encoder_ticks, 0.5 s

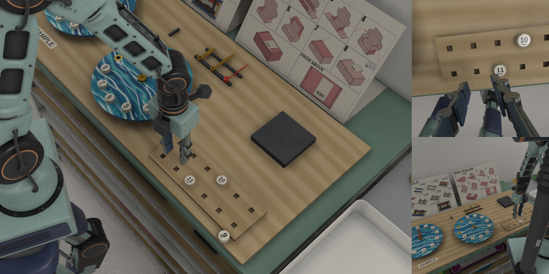R joints -20 16 -18 134 10 31 -37, 363 23 116, -1 0 -100, 51 -86 -1, 38. Torso joints 428. Base. Camera 187 -651 1192, 20 53 -83, 94 -35 0
1816,2232,1841,3574,2164,2404,1629,38,428,0,0,2048

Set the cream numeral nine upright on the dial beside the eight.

2060,2316,1837,3474,2202,2425,1371,38,427,0,0,2048
